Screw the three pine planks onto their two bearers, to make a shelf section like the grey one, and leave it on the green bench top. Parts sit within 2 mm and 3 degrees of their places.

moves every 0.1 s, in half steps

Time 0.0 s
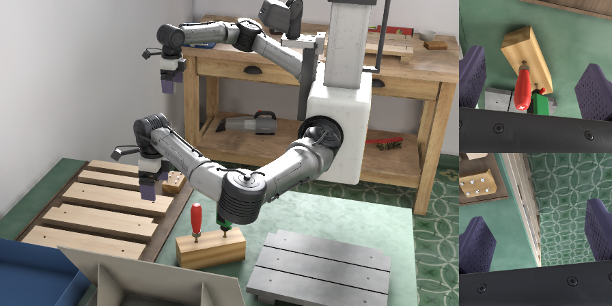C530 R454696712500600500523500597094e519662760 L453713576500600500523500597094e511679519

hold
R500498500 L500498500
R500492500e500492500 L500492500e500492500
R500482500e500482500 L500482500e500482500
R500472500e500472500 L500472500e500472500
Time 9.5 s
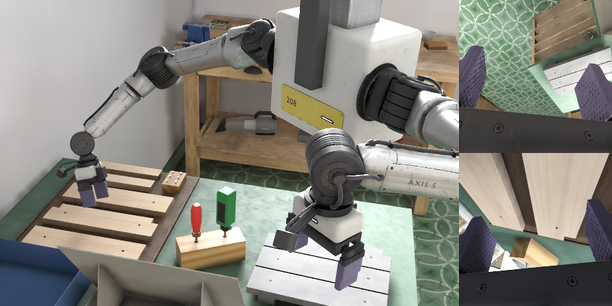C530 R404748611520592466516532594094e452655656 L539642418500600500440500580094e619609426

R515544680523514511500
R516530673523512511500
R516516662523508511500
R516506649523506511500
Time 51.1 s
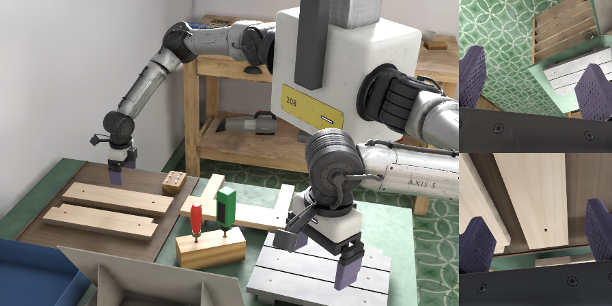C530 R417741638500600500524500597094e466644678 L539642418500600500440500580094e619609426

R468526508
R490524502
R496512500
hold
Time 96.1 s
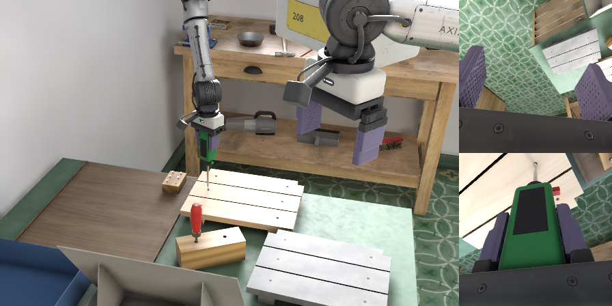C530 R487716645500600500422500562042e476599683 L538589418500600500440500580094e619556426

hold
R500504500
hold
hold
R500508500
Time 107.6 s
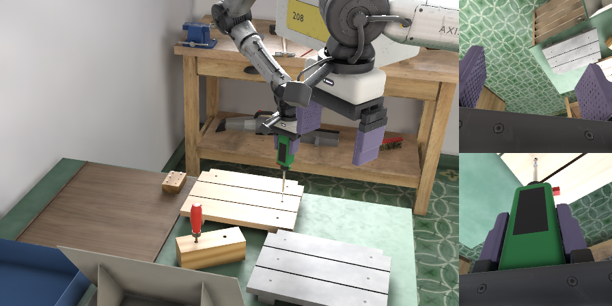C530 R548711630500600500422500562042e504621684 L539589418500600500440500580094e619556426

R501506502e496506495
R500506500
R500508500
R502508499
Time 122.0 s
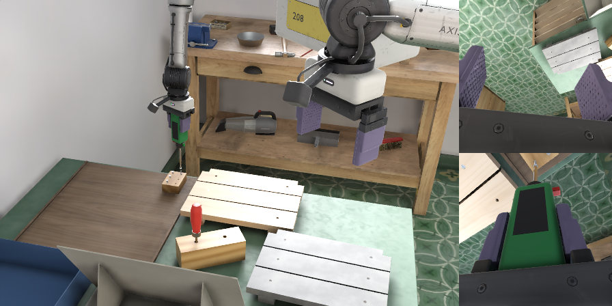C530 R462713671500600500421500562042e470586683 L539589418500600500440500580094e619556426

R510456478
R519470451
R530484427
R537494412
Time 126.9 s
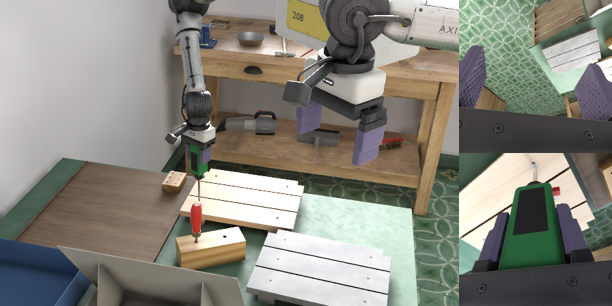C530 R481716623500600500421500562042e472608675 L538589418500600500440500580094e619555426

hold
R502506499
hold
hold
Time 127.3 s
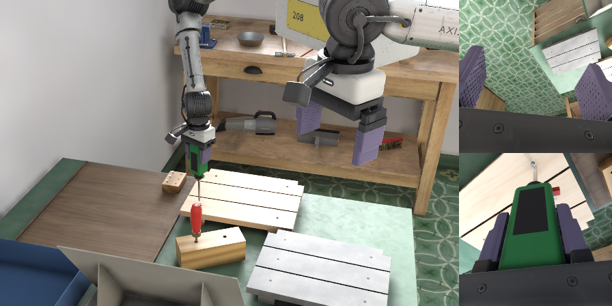C530 R481716624500600501422500562042e472608675 L538589419500600500440500580094e619556426

hold
hold
hold
R503504497
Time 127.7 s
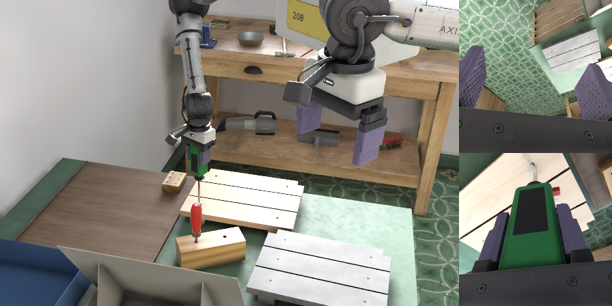C530 R481718624500600501422499562042e472609675 L539589418500600500440500580094e619556426

R505510496
R505510496
hold
R504500498
R504500498
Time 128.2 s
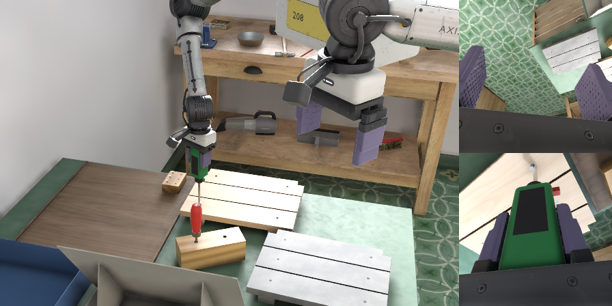C530 R481719623499600501422499562042e473610674 L538589418500600500440500580094e619556426

hold
hold
R503502497
hold
hold
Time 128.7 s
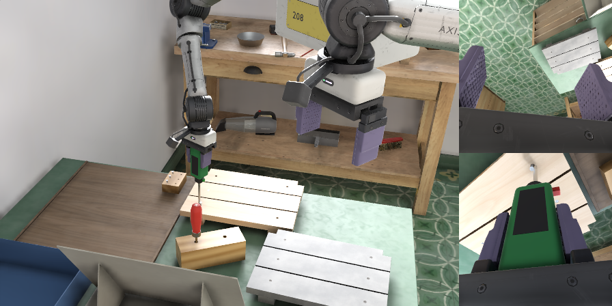C530 R481719623499600501422499562042e473611674 L538589419500600500440500580094e619556426

R504504498
hold
R504506498
hold
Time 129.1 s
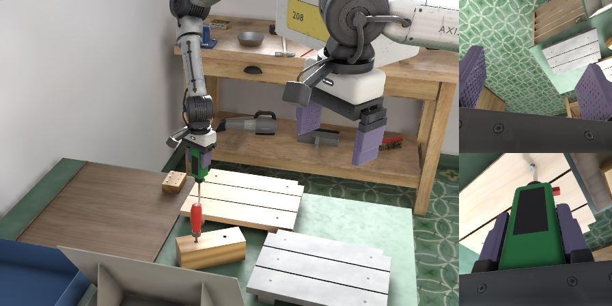C530 R481719623499600501421499562042e473610674 L538589419500600500440500580094e619556426

hold
R503508497
hold
hold
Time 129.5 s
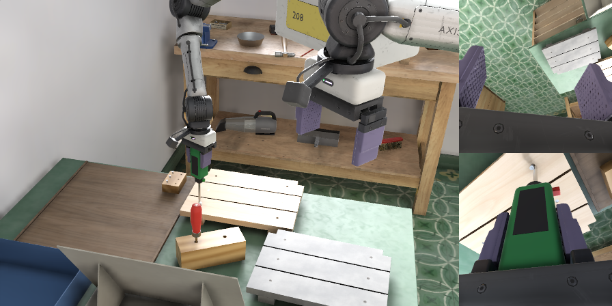C530 R481719623500600501422499562042e473611674 L538589419500600500440500580094e619556426

R504510498
hold
hold
R504512498
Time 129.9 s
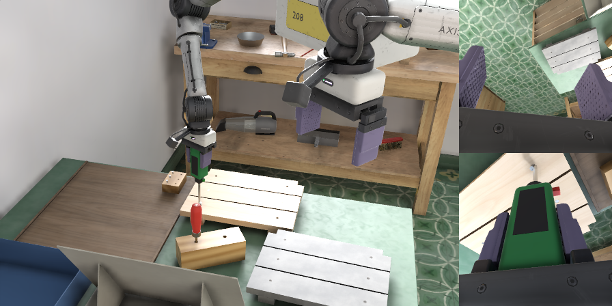C530 R481719623499600501422499562042e473611674 L538589419500600500440500580094e619556426

hold
R504514498
hold
hold
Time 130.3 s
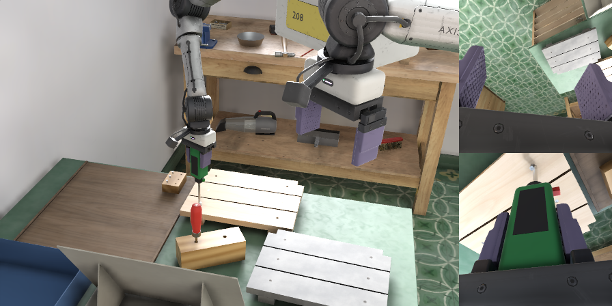C530 R481719623500600501422499562042e473611674 L538589419500600500440500580094e619556426

R504516498
hold
hold
R505518497
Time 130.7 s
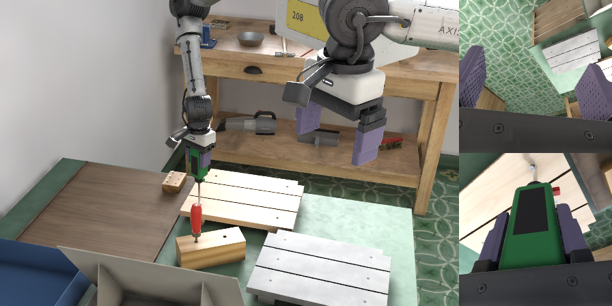C530 R481719623500600501422499562042e473611674 L538589419500600500440500580094e619556426

hold
hold
R505520497
hold
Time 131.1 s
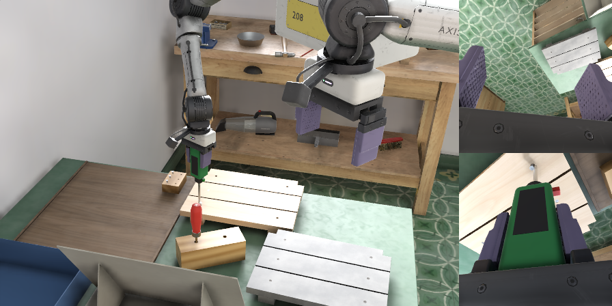C530 R481719623500600501422499562042e473611674 L538589419500600500440500580094e619556426

hold
hold
hold
hold
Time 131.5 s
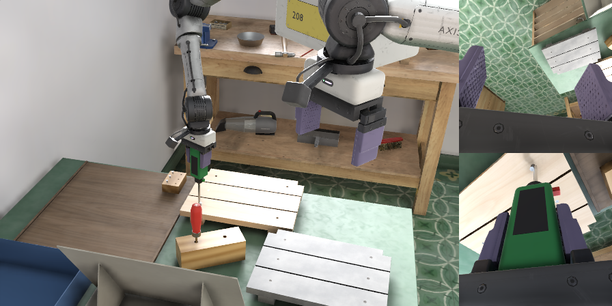C530 R481719623500600501422499562042e473611674 L538589419500600500440500580094e619556426

hold
hold
hold
hold
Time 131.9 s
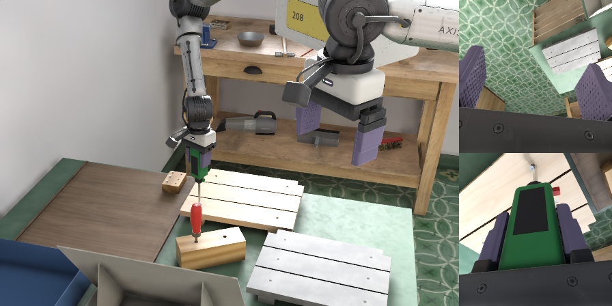C530 R481719623500600501422499562042e473611674 L538589419500600500440500580094e619556426

hold
hold
hold
R504518500
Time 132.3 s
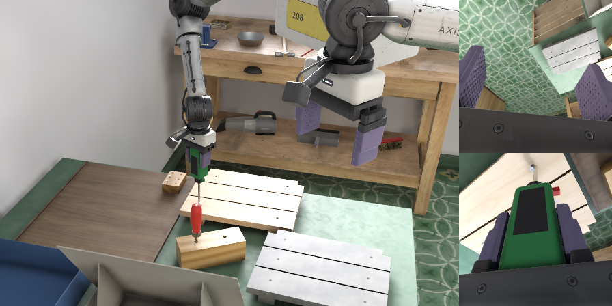C530 R481719623500600501422499562042e473611674 L538589419500600500440500580094e619556426

hold
hold
R505518497
hold
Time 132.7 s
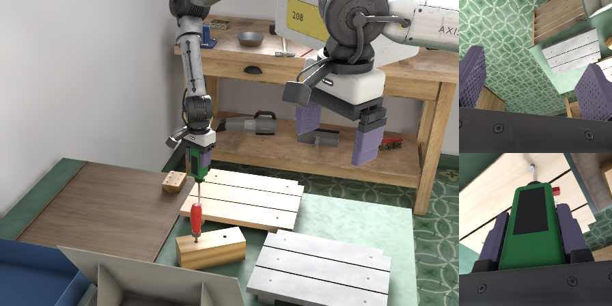C530 R481719623500600501422499562042e473611674 L538589419500600500440500580094e619556426

hold
R505520497
hold
hold
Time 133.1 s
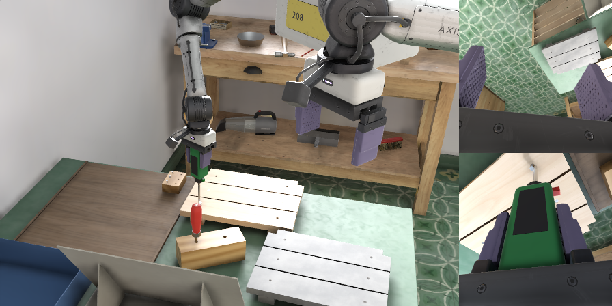C530 R481719623500600501422499562042e473611674 L538589419500600500440500580094e619556426

hold
hold
hold
hold
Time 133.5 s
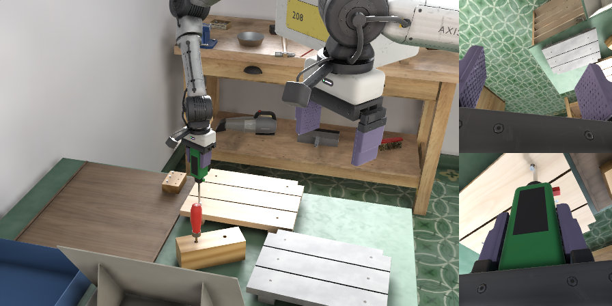C530 R481719623500600501422499562042e473611674 L538589419500600500440500580094e619556426

hold
hold
hold
hold
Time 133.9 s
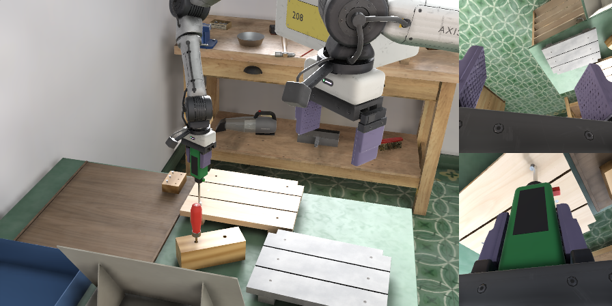C530 R481719623500600501422499562042e473611674 L538589419500600500440500580094e619556426

hold
hold
hold
hold
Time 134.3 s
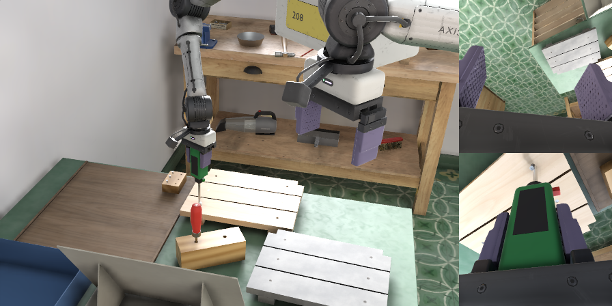C530 R481719623500600501422499562042e473611674 L538589419500600500440500580094e619556426

R504520498
hold
hold
hold
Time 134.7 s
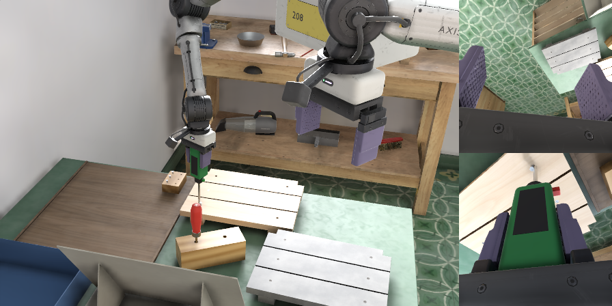C530 R481719623500600501422499562042e473611674 L538589419500600500440500580094e619556426

hold
hold
hold
hold
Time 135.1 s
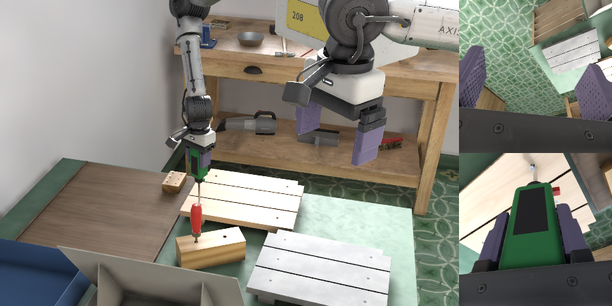C530 R481719623500600501422499562042e473611674 L538589419500600500440500580094e619556426

hold
hold
hold
hold
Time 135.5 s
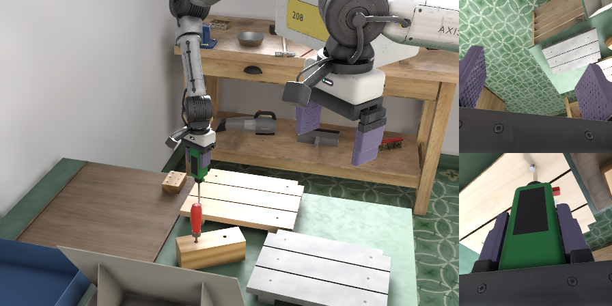C530 R481719623500600501422499562042e473611674 L538589419500600500440500580094e619556426

hold
hold
hold
hold
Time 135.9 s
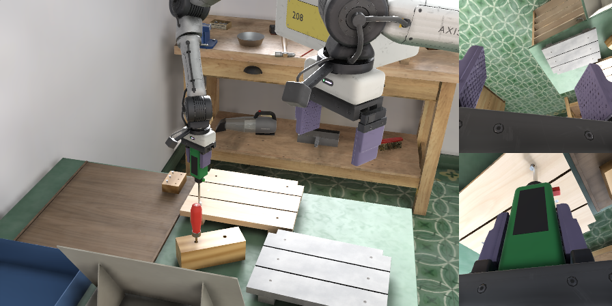C530 R481719623500600501422499562042e473611674 L538589419500600500440500580094e619556426

hold
hold
hold
hold
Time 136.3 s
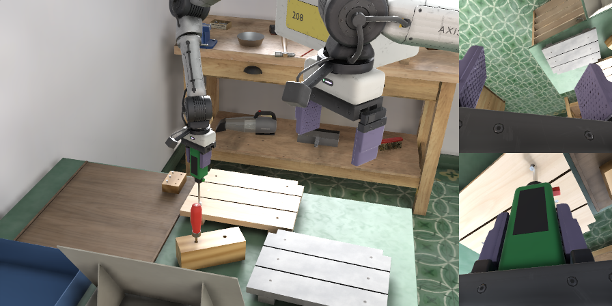C530 R481719623500600501422499562042e473611674 L538589419500600500440500580094e619556426

hold
hold
hold
hold
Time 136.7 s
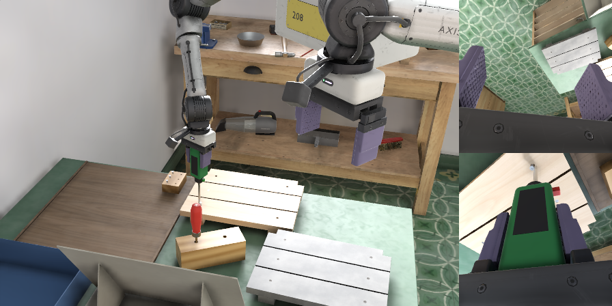C530 R481719623500600501422499562042e473611674 L538589419500600500440500580094e619556426

hold
hold
hold
hold
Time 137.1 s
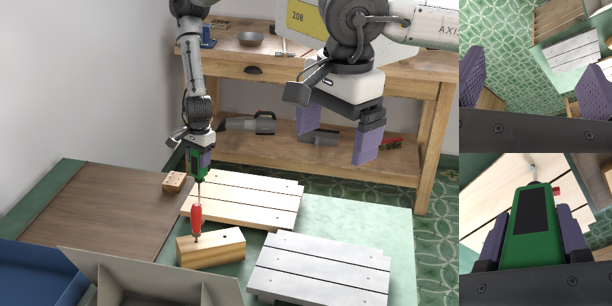C530 R481719623500600501422499562042e473611674 L538589419500600500440500580094e619556426

hold
hold
hold
hold
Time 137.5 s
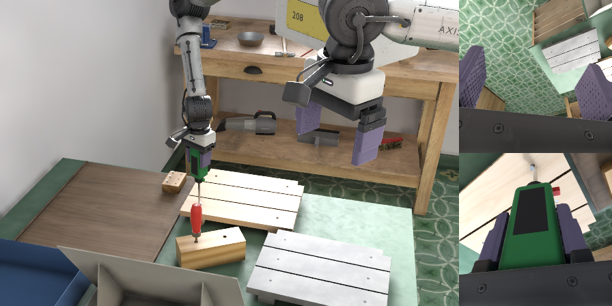C530 R481719623500600501422499562042e473611674 L538589419500600500440500580094e619556426

hold
hold
hold
hold
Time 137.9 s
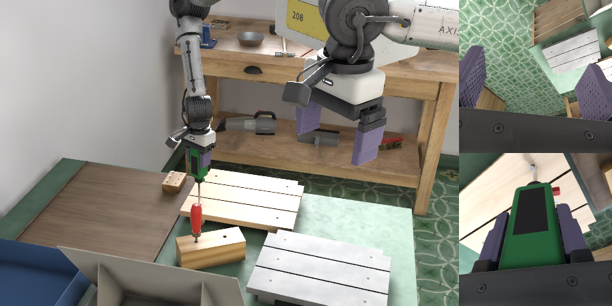C530 R481719623500600501422499562042e473611674 L538589419500600500440500580094e619556426

hold
hold
hold
hold
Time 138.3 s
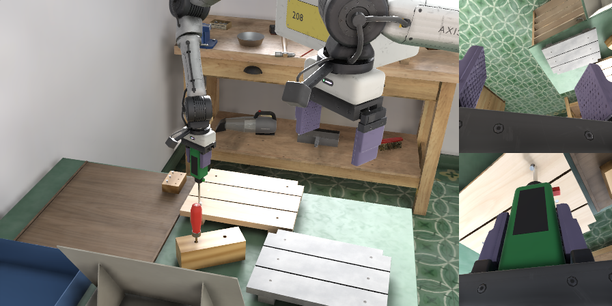C530 R481719623500600501422499562042e473611674 L538589419500600500440500580094e619556426

hold
hold
hold
hold
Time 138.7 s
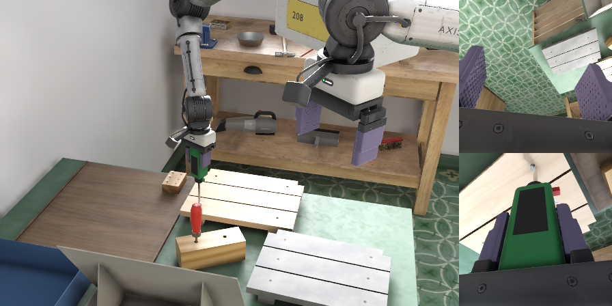C530 R481719623500600501422499562042e473611674 L538589419500600500440500580094e619556426

hold
hold
hold
hold
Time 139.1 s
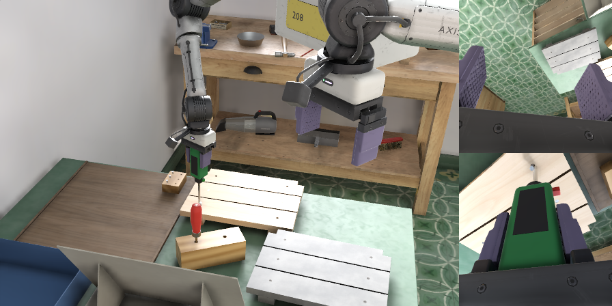C530 R481719623500600501422499562042e473611674 L538589419500600500440500580094e619556426

hold
hold
hold
hold
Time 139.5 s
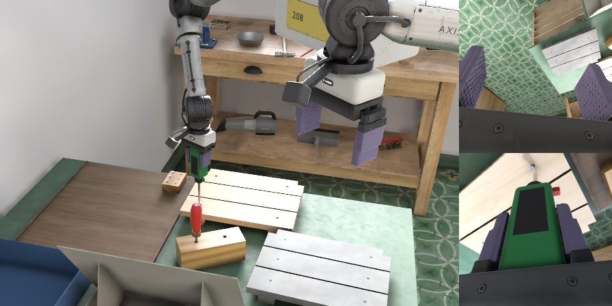C530 R481719623500600501422499562042e473611674 L538589419500600500440500580094e619556426

hold
hold
hold
hold
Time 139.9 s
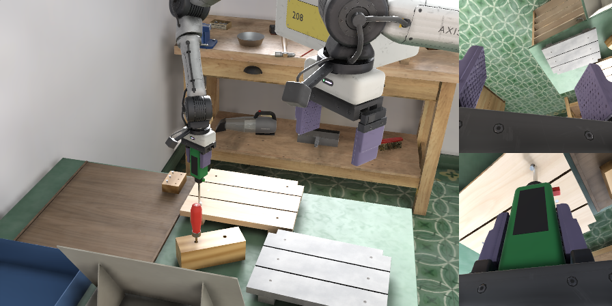C530 R481719623500600501422499562042e473611674 L538589419500600500440500580094e619556426

hold
hold
hold
hold
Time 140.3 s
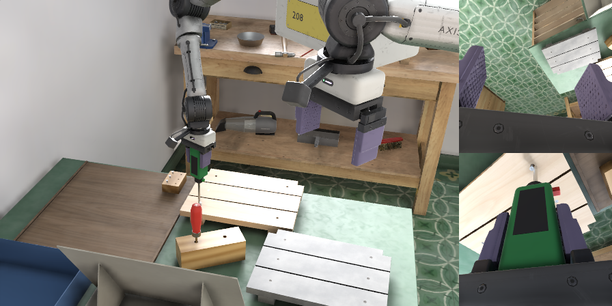C530 R481719623500600501422499562042e473611674 L538589419500600500440500580094e619556426

hold
hold
hold
hold
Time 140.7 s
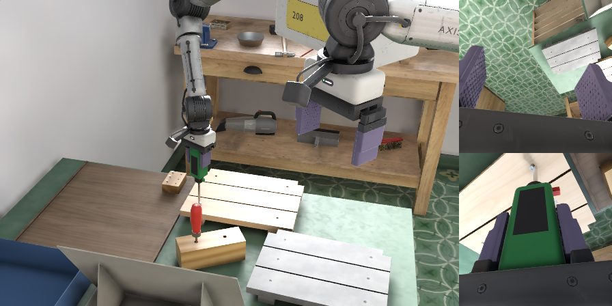C530 R481719623500600501422499562042e473611674 L538589419500600500440500580094e619556426

hold
hold
hold
hold
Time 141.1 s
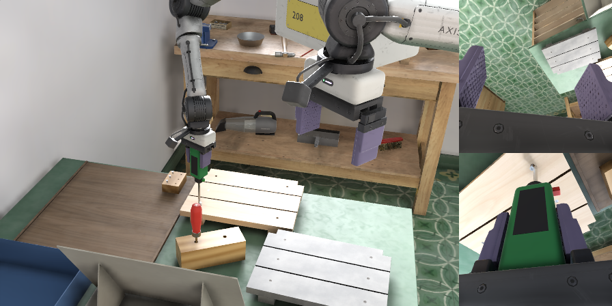C530 R481719623500600501422499562042e473611674 L538589419500600500440500580094e619556426

hold
hold
hold
hold
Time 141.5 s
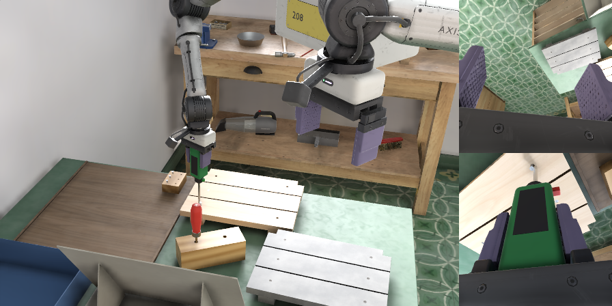C530 R481719623500600501422499562042e473611674 L538589419500600500440500580094e619556426

hold
hold
hold
hold
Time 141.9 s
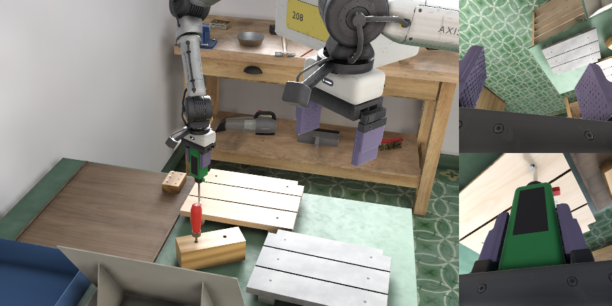C530 R481719623500600501422499562042e473611674 L538589419500600500440500580094e619556426

hold
hold
hold
hold
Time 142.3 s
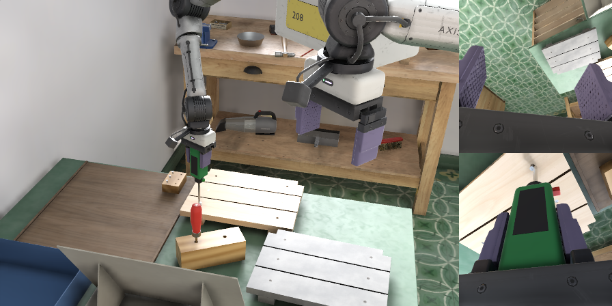C530 R481719623500600501422499562042e473611674 L538589419500600500440500580094e619556426

hold
hold
hold
hold
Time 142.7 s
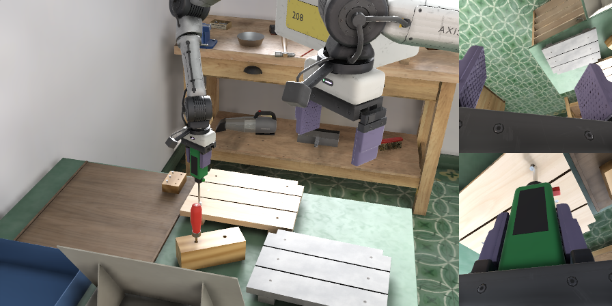C530 R481719623500600501422499562042e473611674 L538589419500600500440500580094e619556426

hold
hold
hold
hold
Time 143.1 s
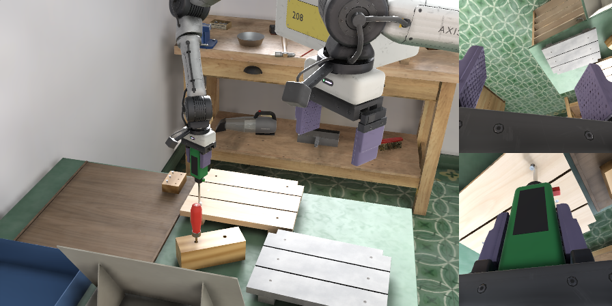C530 R481719623500600501422499562042e473611674 L538589419500600500440500580094e619556426

hold
hold
hold
hold
